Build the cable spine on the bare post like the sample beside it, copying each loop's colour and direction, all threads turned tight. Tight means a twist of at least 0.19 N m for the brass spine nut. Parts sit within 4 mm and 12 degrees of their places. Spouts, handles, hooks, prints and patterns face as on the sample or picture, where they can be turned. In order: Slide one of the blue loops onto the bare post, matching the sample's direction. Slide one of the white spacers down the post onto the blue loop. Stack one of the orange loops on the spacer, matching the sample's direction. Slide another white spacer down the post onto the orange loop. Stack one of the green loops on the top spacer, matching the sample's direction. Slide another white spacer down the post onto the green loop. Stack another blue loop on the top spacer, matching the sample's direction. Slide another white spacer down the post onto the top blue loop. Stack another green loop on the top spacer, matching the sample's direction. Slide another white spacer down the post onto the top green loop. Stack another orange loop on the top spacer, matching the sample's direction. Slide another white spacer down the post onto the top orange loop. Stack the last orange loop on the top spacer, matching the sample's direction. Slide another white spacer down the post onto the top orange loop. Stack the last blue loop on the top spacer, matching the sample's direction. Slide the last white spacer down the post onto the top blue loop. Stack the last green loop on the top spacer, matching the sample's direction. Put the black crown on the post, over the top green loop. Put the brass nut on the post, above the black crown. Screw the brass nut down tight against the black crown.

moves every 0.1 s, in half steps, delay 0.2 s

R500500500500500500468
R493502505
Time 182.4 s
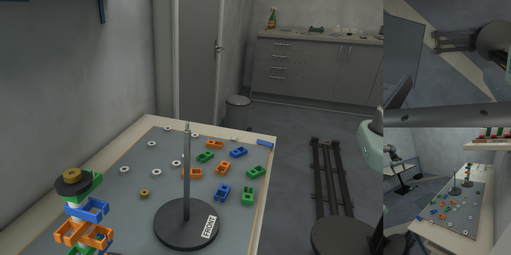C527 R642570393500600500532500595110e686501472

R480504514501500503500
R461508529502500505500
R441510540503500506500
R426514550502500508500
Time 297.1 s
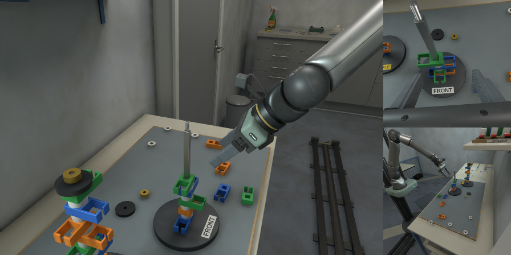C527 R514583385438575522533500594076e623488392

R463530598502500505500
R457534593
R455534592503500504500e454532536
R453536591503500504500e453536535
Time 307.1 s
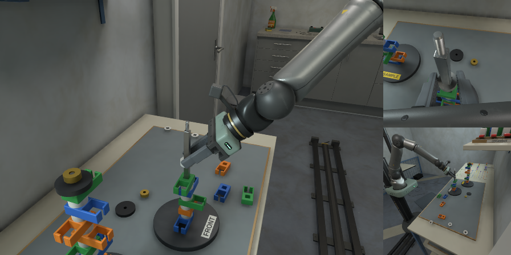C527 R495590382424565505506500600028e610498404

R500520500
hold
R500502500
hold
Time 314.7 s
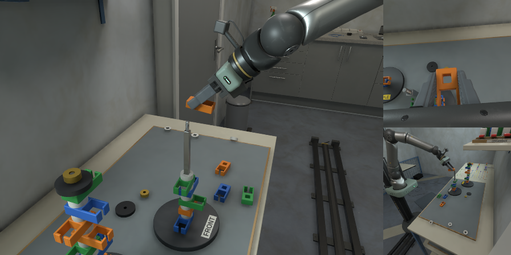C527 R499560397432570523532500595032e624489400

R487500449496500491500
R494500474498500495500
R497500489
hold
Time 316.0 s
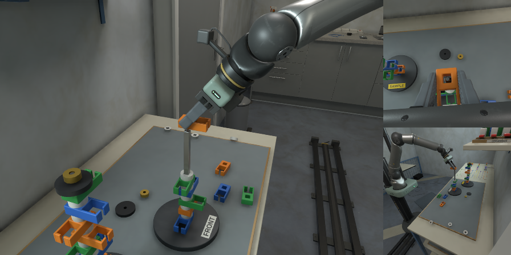C527 R496564382440577522534500594032e614494398

R500510500
hold
hold
R500500500
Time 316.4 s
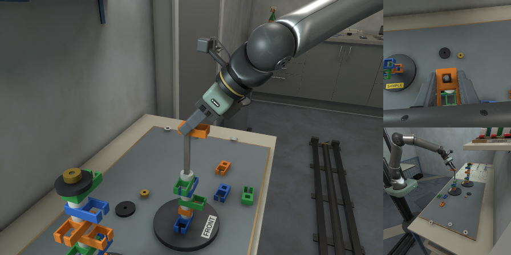C527 R496568383440577522534500594032e613495398

hold
R500502500
R500512500
R500528500
R500550500
R500566500
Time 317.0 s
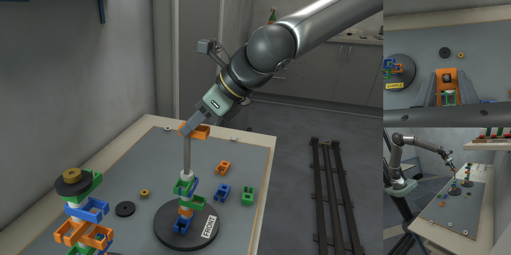C527 R496569382440577522534500594032e612495398

R500576500
R500578500
R502566501
R502550501
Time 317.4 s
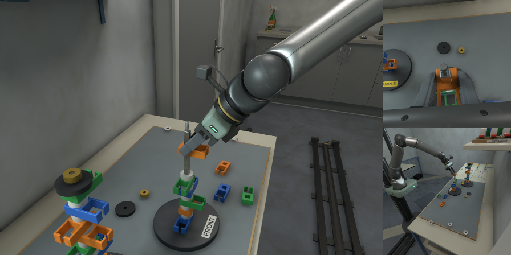C527 R496582382440577522534500594032e608498396

R500530500
R500516500
R500506500
hold
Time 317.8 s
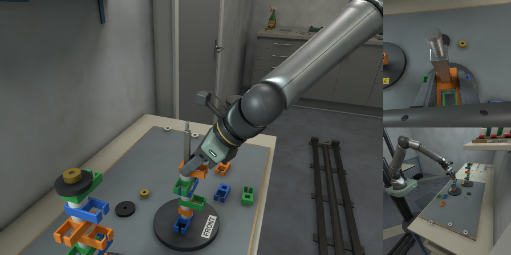C527 R496594383440577522534500594032e604501394

hold
R500500500500500500515
hold
hold
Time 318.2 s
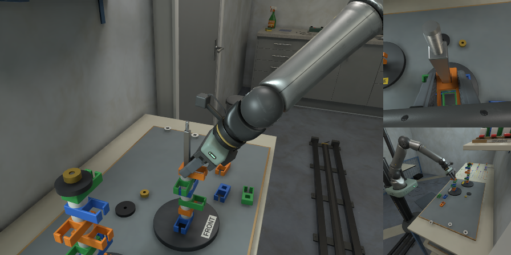C527 R496594383440577522534500594032e604501394

hold
R505494498
R515482494
R528460495
R542436503500496500500
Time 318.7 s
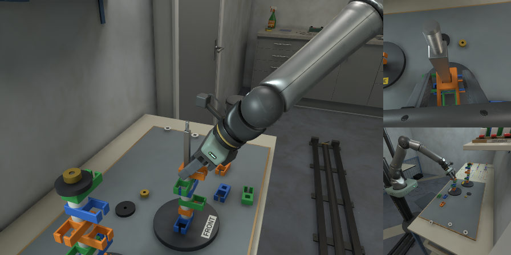C527 R496594382440577522534500594047e604500394

R551420515500494500500e572454522
R552416525500494500500
R544428536500492500500
R534446545498490499500
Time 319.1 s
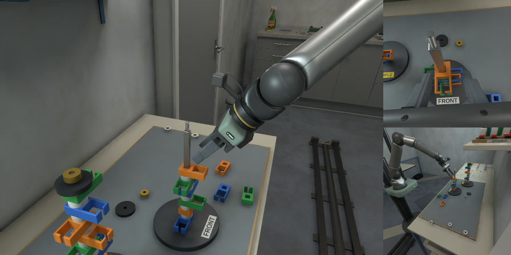C527 R505581383439577520531500595047e616492396

R525472565498490499500
R516496585500488500500
R511516598500486500500
R505530601500486500500
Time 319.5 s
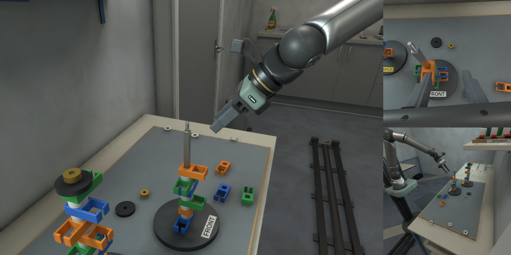C527 R513569394438577515525500597047e630486401

R501538599500486500500
R499542596500486500500
R498544598500488500500
R496546597500488500500e494540596
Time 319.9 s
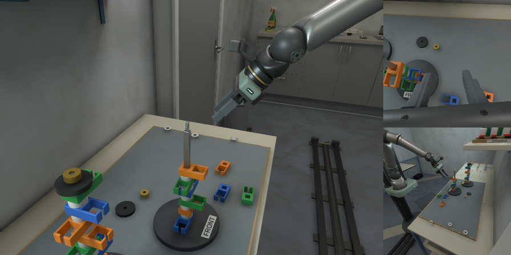C527 R514575415437577509514500599047e632488412

R495548594500488500500e496548601
R495550594502488501500e499556600
R495552591502488501500
R493552590500488500500
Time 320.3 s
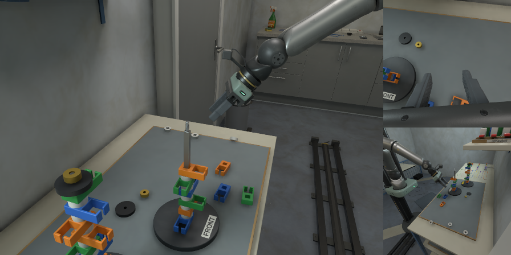C527 R513585437436577503505500600047e630496433

R492552592500488500500
R493554590500490500500
R493554590500490500500
R491556589500488500500
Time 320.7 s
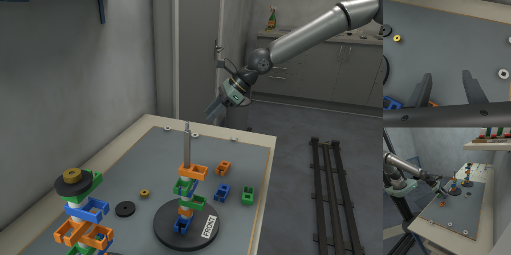C527 R512596457436577497495500600047e631512454

R492556592499488502500
R491556589499490502500
R491556585500490500500
R492558580502490501500
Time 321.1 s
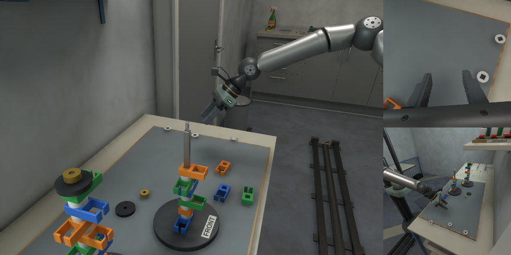C527 R510609477437577491487500599047e631533470

R493552565502492501500
R496542539
R496526516
R499512506500500500500
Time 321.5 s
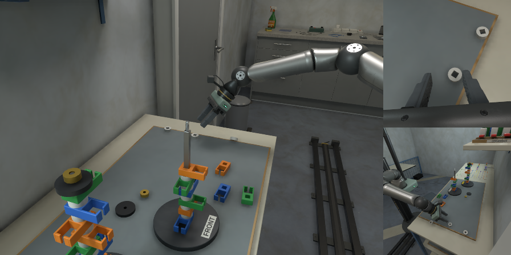C527 R508621494437577487479500598047e629553476

hold
hold
hold
R490508497
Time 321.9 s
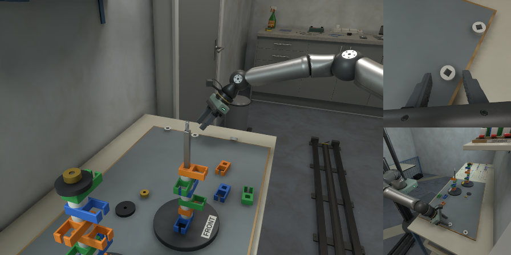C527 R508625496437577486479500598047e627557477

R480522495502502501500
R472538493e475534495
R473544494500502500500e473540494
R484540496e485526494
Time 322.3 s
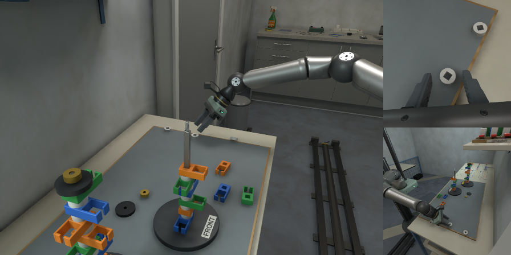C527 R505628496437577487480500598047e625558476

R495526497
R500510500
hold
R500500500
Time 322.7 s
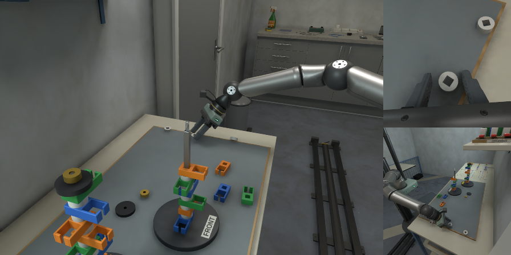C527 R502635495437577487480500598047e621564475

hold
R500500500500500500460
R500500500500500500460
R500500500500500500468
hold
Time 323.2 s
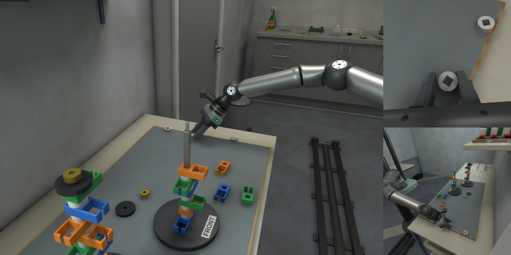C527 R502635495437577487480500598029e621565475

R500498500
R500484500
R500468496
R499448477
R497434452500498500500
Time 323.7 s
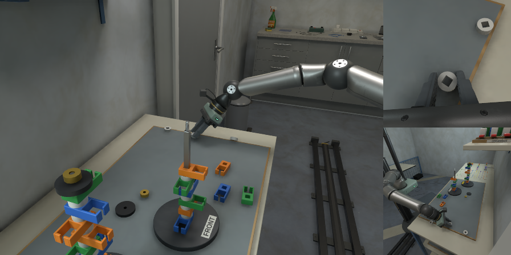C527 R502633495437577487480500598029e621564475

R494428433
R495430419500498500500
R495432412500496500500
R496432410e503432474
